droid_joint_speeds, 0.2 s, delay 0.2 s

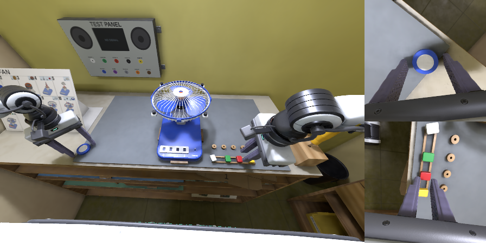R joints 108 59 -112 137 -97 77 -11, 349 -215 85, 16 0 -99, 99 -1 16, 20. L joints 106 82 -119 109 -92 77 -109, 381 435 29, 0 0 -100, -71 71 0, 71. Torso joints 354. Camera 148 3 489, 65 3 -76, 4 -100 0

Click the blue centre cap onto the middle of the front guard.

[0.01, 0.00, 0.01, 0.00, 0.01, 0.01, 0.00, 0.68, 0.00, 0.00, 0.00, 0.00, 0.00, 0.00, 0.00, 0.75, 0.000]
